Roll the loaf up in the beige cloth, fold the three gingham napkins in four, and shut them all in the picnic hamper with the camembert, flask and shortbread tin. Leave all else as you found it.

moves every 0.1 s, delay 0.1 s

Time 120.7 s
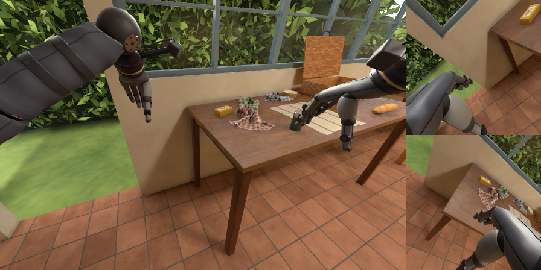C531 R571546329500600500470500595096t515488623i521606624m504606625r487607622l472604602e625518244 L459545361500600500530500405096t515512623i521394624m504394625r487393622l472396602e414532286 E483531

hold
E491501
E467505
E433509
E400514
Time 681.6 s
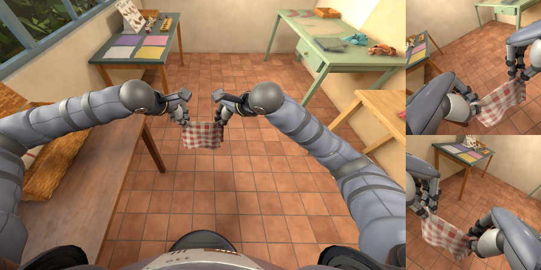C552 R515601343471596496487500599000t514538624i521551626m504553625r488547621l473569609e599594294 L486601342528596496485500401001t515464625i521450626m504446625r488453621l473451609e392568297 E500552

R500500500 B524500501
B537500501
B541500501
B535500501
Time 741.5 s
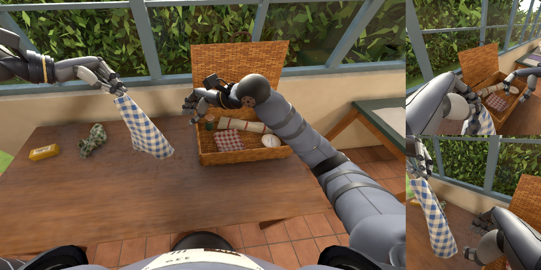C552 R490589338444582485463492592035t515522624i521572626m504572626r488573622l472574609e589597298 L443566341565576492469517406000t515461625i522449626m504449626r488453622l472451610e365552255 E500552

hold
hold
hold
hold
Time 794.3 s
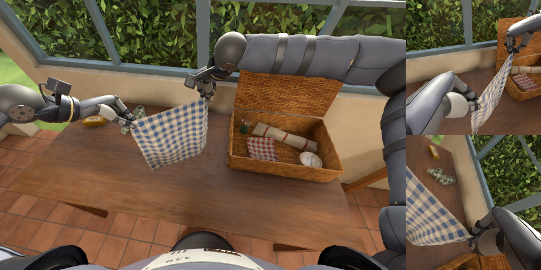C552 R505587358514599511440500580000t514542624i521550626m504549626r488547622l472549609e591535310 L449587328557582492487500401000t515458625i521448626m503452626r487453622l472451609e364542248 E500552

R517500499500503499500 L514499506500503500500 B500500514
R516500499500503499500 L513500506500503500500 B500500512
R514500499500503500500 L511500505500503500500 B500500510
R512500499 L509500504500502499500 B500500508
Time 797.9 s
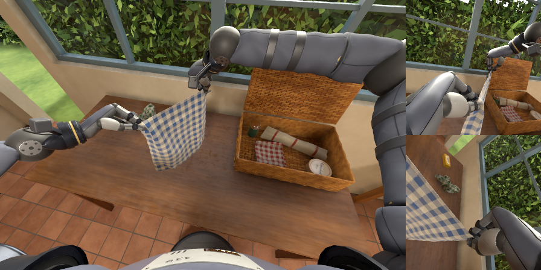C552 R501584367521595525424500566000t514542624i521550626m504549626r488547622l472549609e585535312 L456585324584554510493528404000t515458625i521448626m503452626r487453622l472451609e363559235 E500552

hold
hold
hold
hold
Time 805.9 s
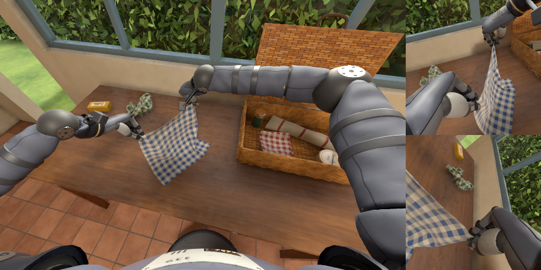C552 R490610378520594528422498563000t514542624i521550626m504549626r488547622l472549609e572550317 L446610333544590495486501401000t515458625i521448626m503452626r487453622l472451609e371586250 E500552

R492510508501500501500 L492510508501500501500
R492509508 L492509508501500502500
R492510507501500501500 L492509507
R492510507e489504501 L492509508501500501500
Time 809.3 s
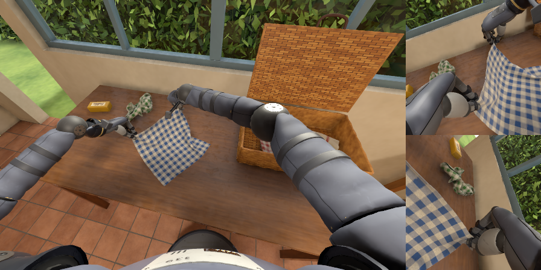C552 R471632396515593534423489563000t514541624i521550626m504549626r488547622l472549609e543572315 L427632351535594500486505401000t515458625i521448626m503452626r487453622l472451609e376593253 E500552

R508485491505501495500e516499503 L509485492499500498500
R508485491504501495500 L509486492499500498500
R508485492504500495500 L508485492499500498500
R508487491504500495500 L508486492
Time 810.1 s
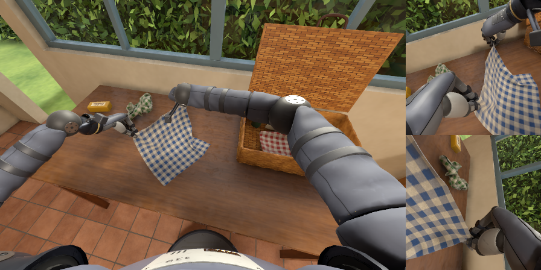C552 R478620389528584546423492563000t515541624i521550626m504549626r488547622l472549609e555567317 L434620344539592498485504401000t515458625i521448626m503452626r487453622l472451609e373589252 E500552

R508487491503500495500 L508488492
R508489491502500496500 L509489492499500499500
R508491491502500497500 L509490491499500498500
R509490491502500497500 L509489491
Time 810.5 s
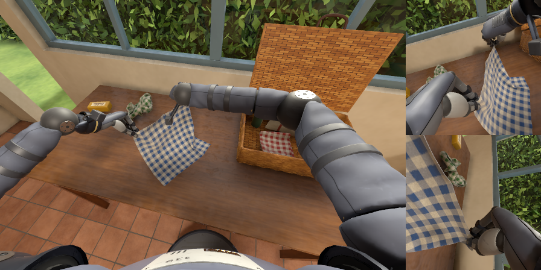C552 R482615386534580549423494563000t515541624i521551626m504549626r488547622l472549609e559564318 L438615341541591497486503401000t515458625i521448626m503452626r487453622l472451609e372587251 E500552

R509490491501500496500 L509489491499500499500
R508490491501500496500 L509489492499500499500
R508491491501501497500 L509490492499500499500
R509490492502501497500e506489501 L508490491499500499500
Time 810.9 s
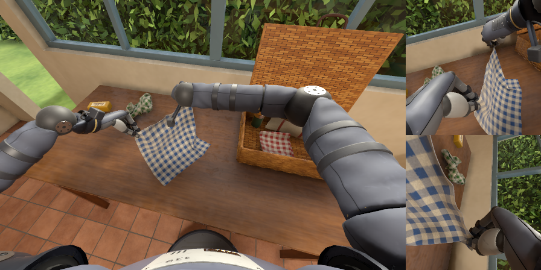C552 R485610382537577551422496563000t515541624i521551626m504549626r488547622l472549609e562561318 L442610337543590496486502401000t515458625i521448626m503452626r487453622l472451609e371586251 E500552

R509489491502500497500 L509490491499500498500
R509489491501500497500 L509490491
R508490491501500497500 L509489491499501499500
R508491491501500497500 L509489492499501499500
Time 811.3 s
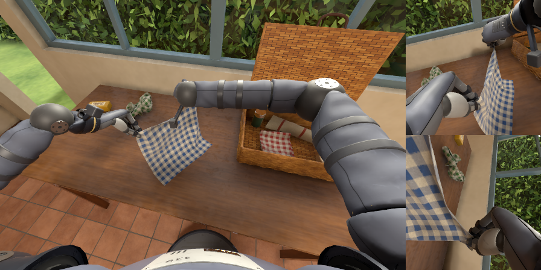C552 R489605378541574553422498563000t515541624i521551626m504549626r488547622l472549609e566556318 L445605333545589495486501401000t515458625i521448626m503452626r487453622l472451609e371584251 E500552

R509490491502500497500 L508490492499500499500
R508491492502501497500 L508491492499500499500
R505494495 L505494495
R502498498500500499500
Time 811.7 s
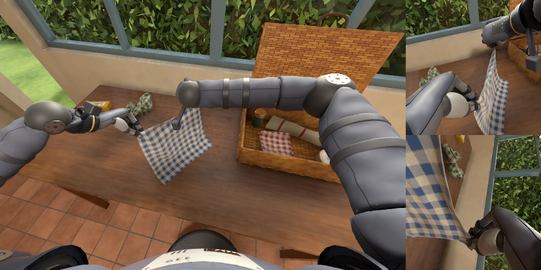C552 R493601374544571555423499563000t515541624i521551626m504549626r488547622l472549609e569554318 L449601330546588493486500401000t515458625i521448626m503452626r487453622l472451609e371583252 E500552

L500500500
L500500500
hold
hold
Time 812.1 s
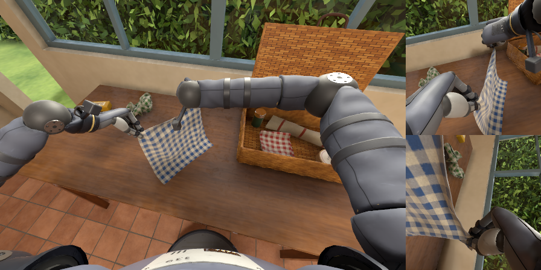C552 R494601374545571555422500563000t515541624i521551626m504549626r488547622l472549609e570553318 L449601329547588493485500401000t515458625i521448626m503452626r487453622l472451609e371583252 E500552

hold
hold
hold
hold
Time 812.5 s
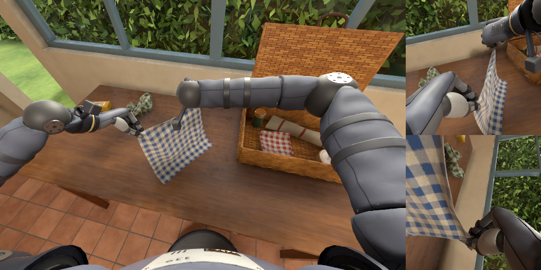C552 R493601374545571555423500563000t515541624i521551626m504549626r488547622l472549609e569553318 L449601329547588493485500401000t515458625i521448626m503452626r487453622l472451609e371583252 E500552

hold
hold
R497503504 L497503503
R494507508 L493507507501500501500
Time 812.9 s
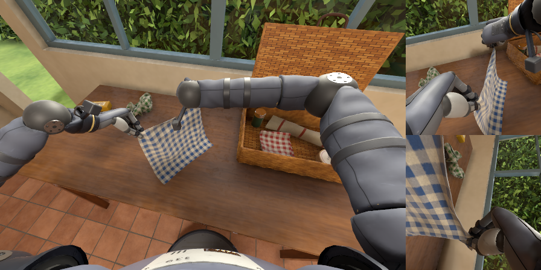C552 R493601374545571555423500563000t515541624i521551626m504549626r488547622l472549609e569553318 L449601329547588493485500401000t515458625i521448626m503452626r487453622l472451609e371583252 E500552

R492509509500500501500 L492509508
R492509508 L492509508501500501500
R493508509501500501500 L492509508501500501500
R493508509 L492508508501499502500
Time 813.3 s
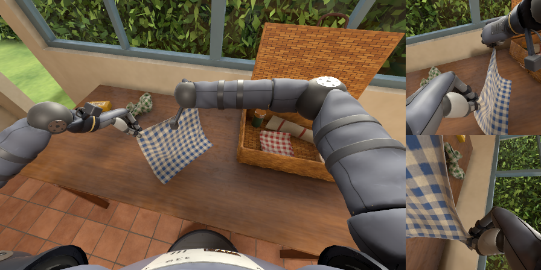C552 R490605378544571555423499563000t515541624i521551626m504549626r488547622l472549609e566556318 L446605333545589494485501401000t515458625i521448626m503452626r487453622l472451609e371584251 E500552

R493508508501500501500 L493508508
R493509509 L492508508501500501500
R493509509501500501500 L492508507501500501500
R493508509501500501500 L492508507501500501500
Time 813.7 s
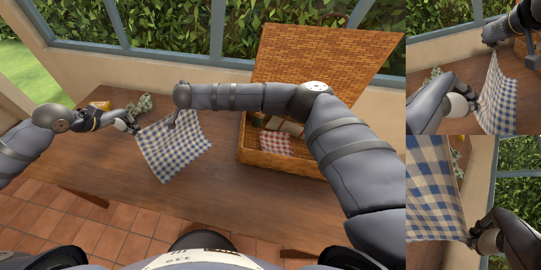C552 R487608381543571556423498563000t515541624i521551626m504549626r488547622l472549609e562559318 L443608336544590495486502401000t515458625i521448626m503452626r487453622l472451609e371585251 E500552

R493508508 L493509508501500501500
R493508508500500501500 L493509508501500502500
R493508509501500502500 L492508508
R493508509 L492508508501500501500
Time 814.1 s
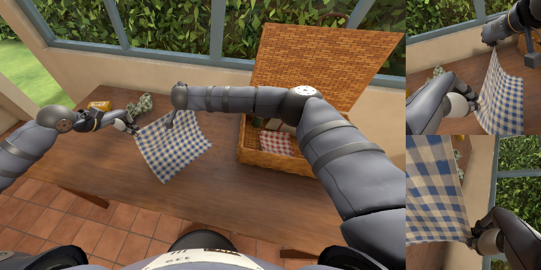C552 R484612386542571556423496564000t515541624i521551626m504549626r488547622l472549609e558561318 L439612340542591497486503401000t515458625i521448626m503452626r487453622l472451609e372586251 E500552

R494510508 L493509507501500501500
R493510507500499501500e490503499 L493510507501500502500
R493510507 L493510506
R494510507500500501500 L493511506
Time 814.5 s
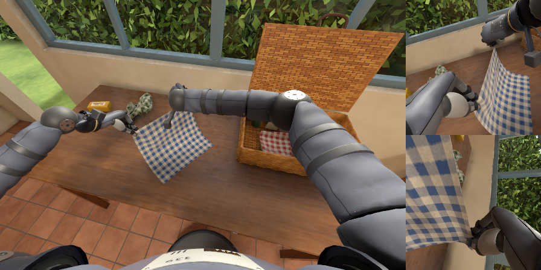C552 R481616389541572557423494563000t515541624i521551626m504549626r488547622l472549609e553564318 L436616343540592498486504401000t515458625i521448626m503452626r487453622l472451609e373588252 E500552

R494511506500500501500e491513497 L494511506501500501500
R494511507501500501500e493518495 L494511507
R494511507501500501500e490519495 L493510507500500502500
R494510507501500501500e490518494 L493510507
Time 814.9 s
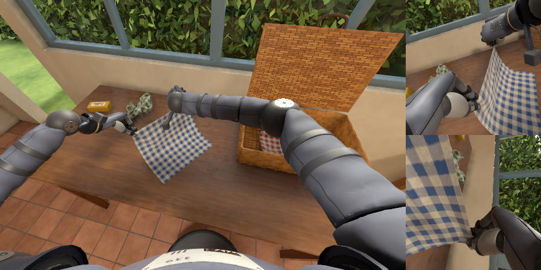C552 R478621392540572557423493563000t515541624i521551626m504549626r488547622l472549609e549569316 L433621346539592498485504401000t515458625i521448626m503452626r487453622l472451609e373589252 E500552

R494510507e490515494 L494510507501499501500
R494511506500500501500e490509495 L494511506501499501500
R494511506500500501500e487504497 L493511506
R493510507 L493510507501500501500
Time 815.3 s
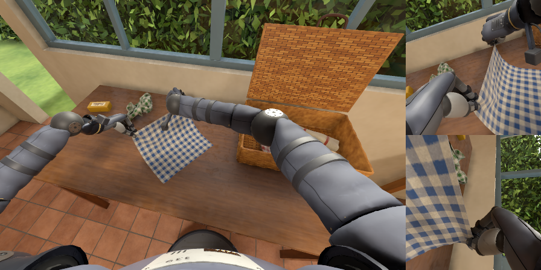C552 R475626395539572557423492563000t515541624i521551626m504549626r488547622l472549609e544575314 L430625349538593499486505401000t515458625i521448626m503452626r487453622l472451609e375591253 E500552

R493510507501499501500 L494510507501500502500
R494511507501500502500 L494510506
R494511506 L494511506
R494509506500500501500 L494510506500500501500
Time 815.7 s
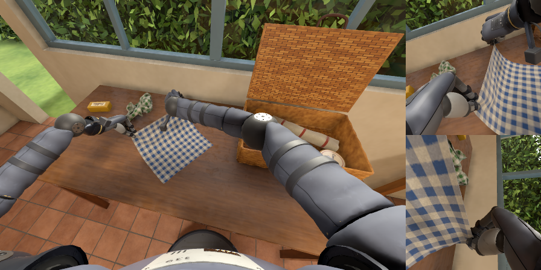C552 R472631398538573557423490563000t515541624i521551626m504549626r488547622l472549609e538577312 L427631352536593500486505401000t515458625i521448626m503452626r487453622l472451609e376593254 E500552

R496505504 L496506504
R499502501
hold
hold
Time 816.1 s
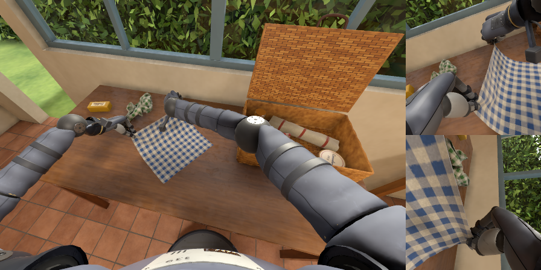C552 R471633399537573557423490563000t515541624i521551626m504549626r488547622l472549609e534578310 L425633353535594500486505401000t515458625i521448626m503452626r487453622l472451609e377594255 E500552

hold
hold
L500500499
R504500495500500501500 L504500496501500500500
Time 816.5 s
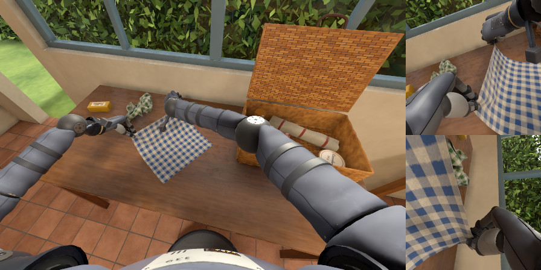C552 R471633399537573557423490563000t515541624i521551626m504549626r488547622l472549609e534578311 L425633353535594500486505401000t515458625i521448626m503452626r487453622l472451609e377594255 E500552

R509500491500501502500 L507500492
R512501489500501502500 L509500490501500500500
R511501489500501502500 L509500491
R511501489499501502500 L508501491501500500500
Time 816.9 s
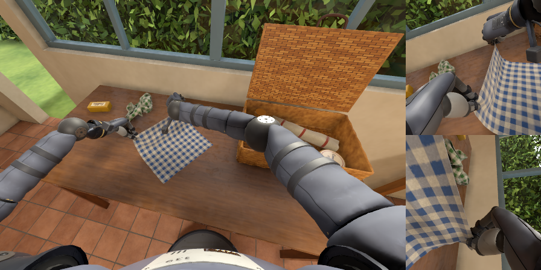C552 R474633396536574557424488564000t515541624i521551626m504549626r488547622l472549609e541579312 L428633350535594501486506401000t515458625i521448626m503452626r487453622l472451609e376594253 E500552

R510501489499501502500 L508501491502500500500
R510501489 L509501490
R511500489500501501500 L509501490
R511500489500501502500 L508501491501500500500
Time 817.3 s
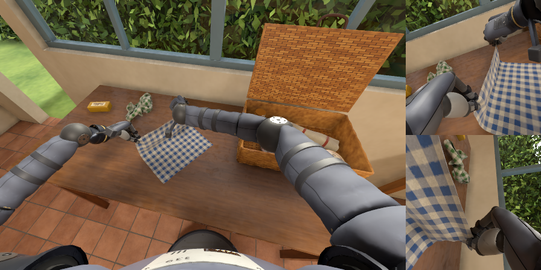C552 R478634391535575556425487565000t515541624i521551626m504548626r488547622l472549609e549581313 L432634346535594503486508401000t515458625i521448626m503452626r487453622l472451609e376594250 E500552

R511501489499501502500 L508501491
R510501489499501502500 L508500491501500499500
R510501489500502502500e515500500 L509501491502501499500
R510504489500501502500 L509504490
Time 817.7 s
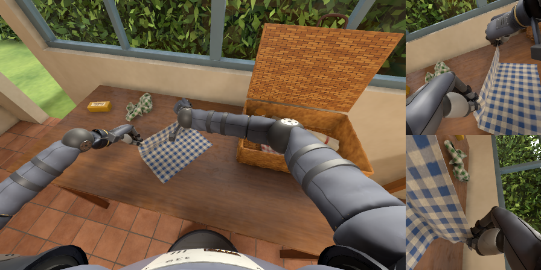C552 R482634387534576555426485566000t515541624i521551626m504548626r488547622l472549609e557583313 L435634343536593504486510401000t515458625i521448626m503452626r487453622l472451609e375594247 E500552

R510506490 L510506489501500501500
R510507490499500502500 L510507490
R510506490500500502500 L510507489502500501500
R510507490500500502500 L510507489
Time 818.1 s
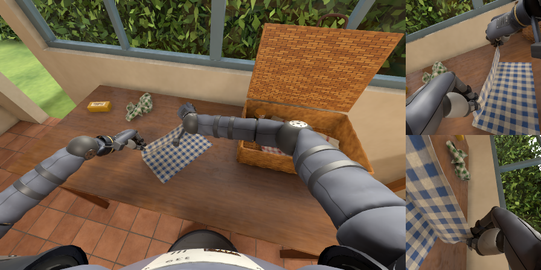C552 R487636382532578555427483566000t515541624i521551626m504548626r488547622l472549609e563584312 L439636339535593506486512402000t515458625i521448626m503452626r487453622l472451609e376595244 E500552

R510508489500499502500 L510507489502500500500
R510507489500499502500 L509507489
R510507490500500502500 L509507490502500501500
R509507490500500502500 L510506490
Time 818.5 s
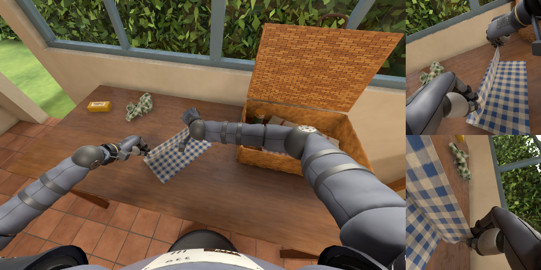C552 R491639377529578555427480566000t515541624i521551626m504548626r488547622l472549609e570587310 L443640334535593509486514402000t515458625i521448626m503452626r487453622l472451609e377598240 E500552

R510507490500500502500 L510507489501500501500
R510507490500500502500 L509507489502500500500
R509507489500500502500 L509507490502500500500
R509508490500500502500 L509508491502500501500
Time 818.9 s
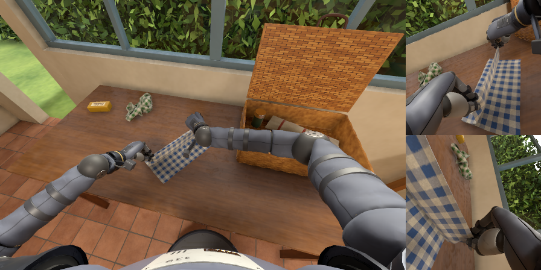C552 R495642373526579555428478566000t515541624i521551626m504548626r488547622l472549609e575589308 L447643329534593512486517403000t515458625i521448626m503452626r487453622l472451609e379601236 E500552

R508509492500499502500 L508509491
R507510493 L507510492501499501500
R506510493500500501500e507503496 L507510493502499501500
R507510493499500502500 L507510492502500501500
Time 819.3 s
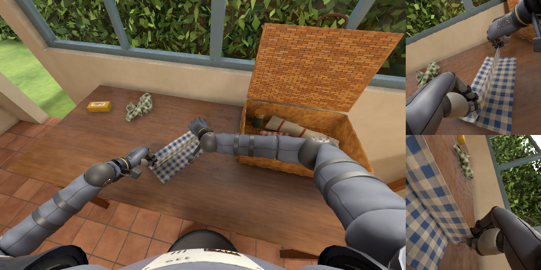C552 R498646370524580555428477565000t515541624i521551626m504548626r488547622l472549609e580592305 L450646326533594513486519403000t515458625i521448626m503452626r487453622l472451609e383605232 E500552

R507510493 L507510492502500501500
R507510492500500502500 L507510493
R507510492 L507510492501500501500
R507509493500500502500 L507509492502500501500
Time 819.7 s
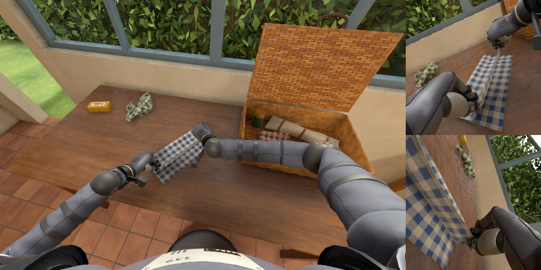C552 R501651366522581555429475565000t515541624i521551626m504548626r488547622l472549609e583594303 L454651323531594516486521403000t515458625i521448626m503452626r487453622l472451609e386609227 E500552

R507509493500499502500 L507509492502500501500
R507509493 L507510492502499501500
R507510493500500501500 L506510493502499501500
R506511494500500502500 L506511494
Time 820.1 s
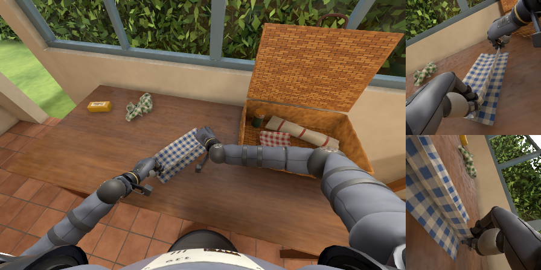C552 R504655363520581555429473565000t515541624i521551626m504548626r488547622l472549609e586596300 L457655320530594519487524404000t515458625i521448626m503452626r487453622l472451609e391612223 E500552

R505512495 L505512494501500500500
R505512495500500501500 L504512495
R504510495500499502500e504503496 L504510495501500500500
R503507497 L503506497
